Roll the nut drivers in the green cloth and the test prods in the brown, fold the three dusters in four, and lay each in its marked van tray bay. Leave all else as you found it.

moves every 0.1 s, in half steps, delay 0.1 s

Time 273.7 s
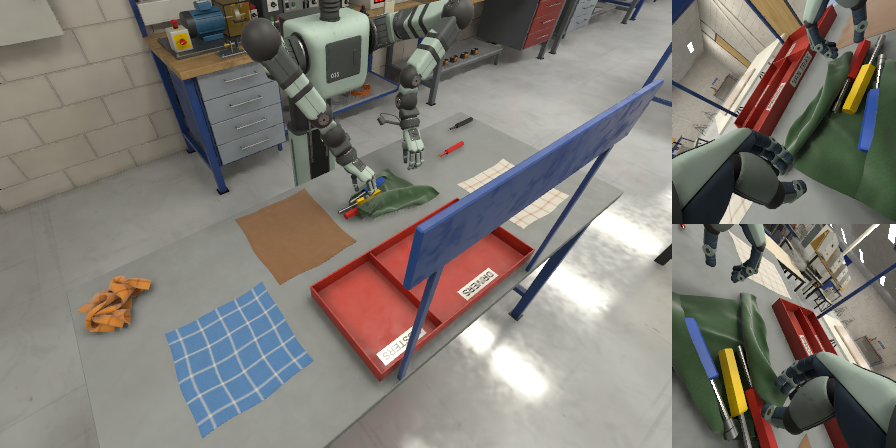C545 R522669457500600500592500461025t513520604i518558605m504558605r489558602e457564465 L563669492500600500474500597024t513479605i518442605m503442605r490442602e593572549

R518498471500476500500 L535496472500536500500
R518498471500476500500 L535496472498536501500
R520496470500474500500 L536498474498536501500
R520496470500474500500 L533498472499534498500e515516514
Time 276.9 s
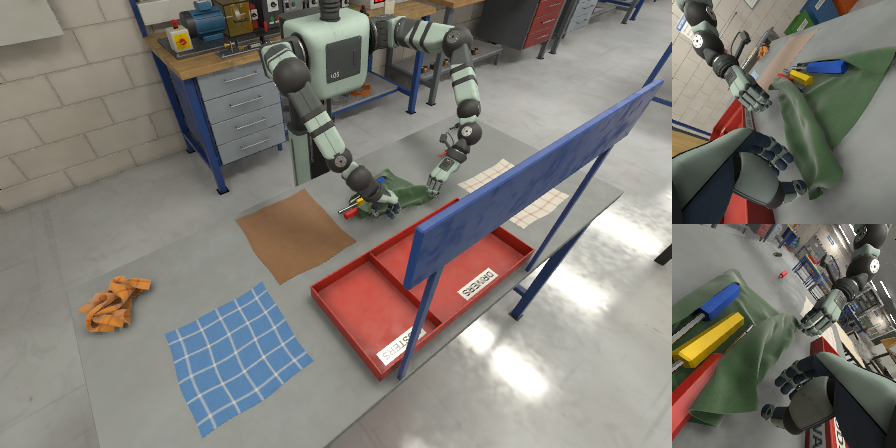C545 R536681444500600500591500541025t513520604i518558605m504558605r489558602e474582461 L582680471501600500576499565024t513479605i518442605m503442605r490442602e594591543

R495510512 L499510504
R494506513 L499506504
R492504513 L497506505
R492504513 L497506505
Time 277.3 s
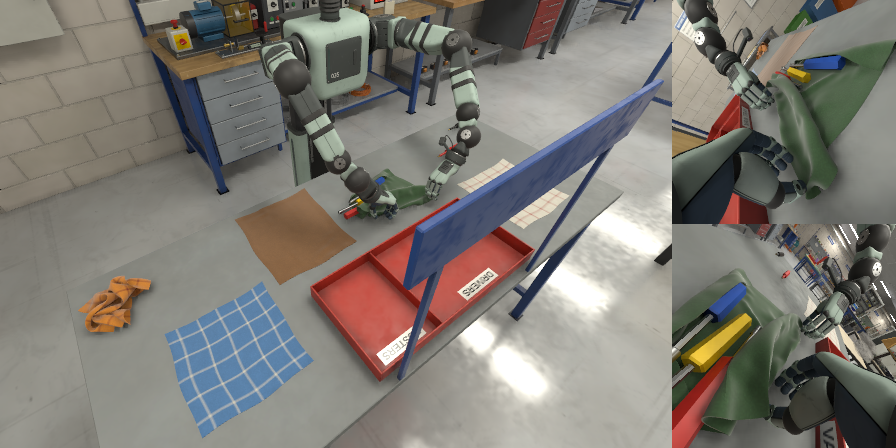C545 R535683446500600500591500541025t513520604i518558605m504558605r489558602e474583461 L582683471501600500576499565024t513479605i518442605m503442605r490442602e594593543

R494504513 L497506503
R495504512 L499506503
R496502508
hold
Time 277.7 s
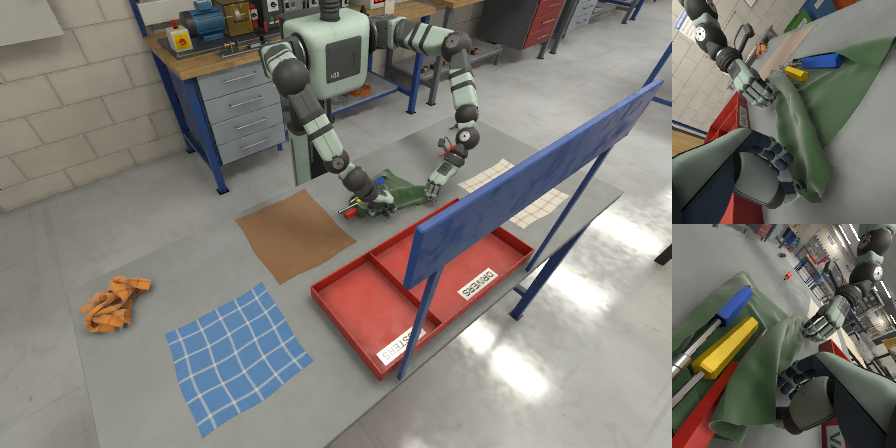C545 R534684448500600500591500541025t513520604i518558605m504558605r489558602e473583461 L581685472501600500576499565024t513479605i518442605m503442605r490442602e594594543

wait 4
L499496503
hold
hold
hold
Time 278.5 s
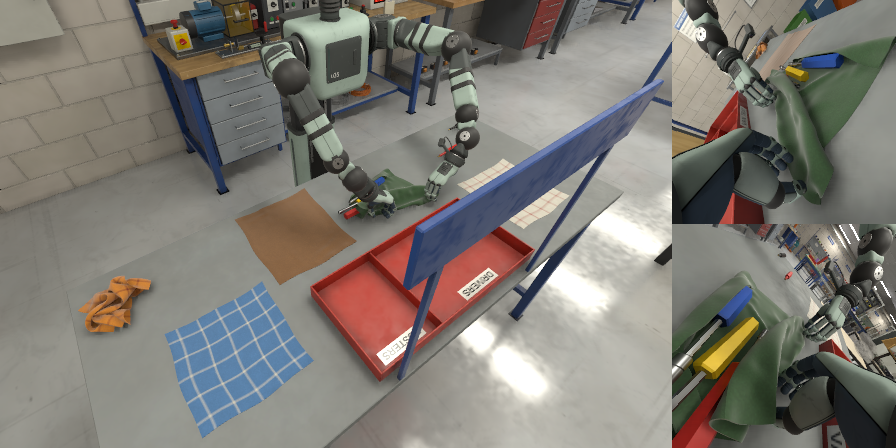C545 R534684448500600500591500541025t513520604i518558605m504558605r489558602e473583461 L581684471501600500576499565024t513479605i518442605m503442605r490442602e594594543

R499500503 L499500504
R499502503 L499502504
R499504503 L499504503
R499504503 L499504503
R499504503 L499504503
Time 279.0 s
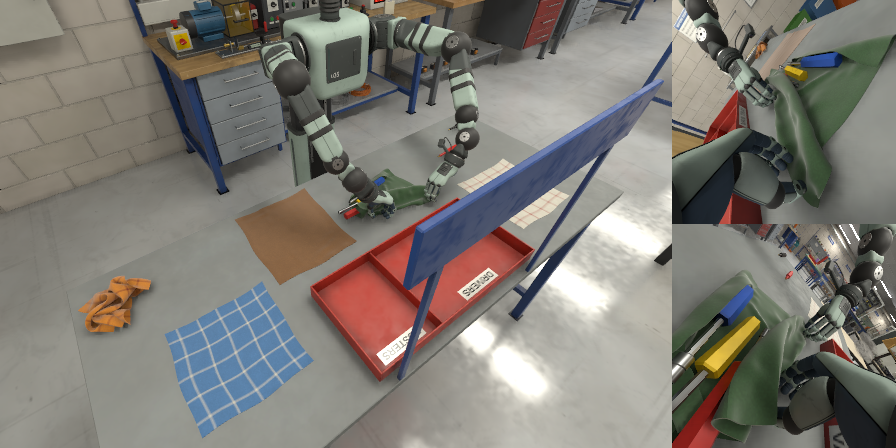C545 R534685448500600500591500541025t513520604i518558605m504558605r489558602e473584461 L581685472501600500576499565024t513479605i518442605m503442605r490442602e594594543

R499506503 L499504503
L499504503
L499506503
R498504501i500501501
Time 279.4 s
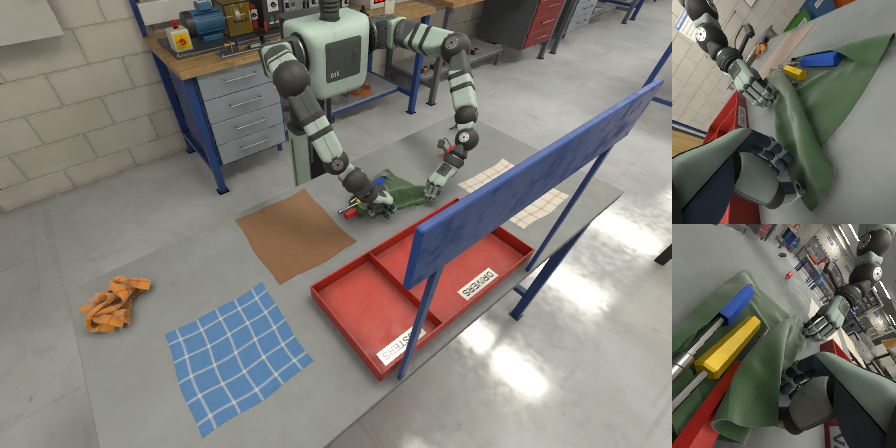C545 R534685449501600500591500541024t513520604i518557605m504558605r489558602e473584460 L581685472501600500576500565025t512479605i518442605m503442605r490442602e594595543

Lm501500500
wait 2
Rt500503500i500497500m500497500r500497500 Lt500495500i500504500m500504500r500504500
Rt500504500i500495500m500495500r500495500 Lt500494500i500505500m500505500r500506500
Rt500504500 L499504503i500506500m500505500
Rt500504500i500495500m500495500r500495500 Lt500494500i500506500m500505500r500506500
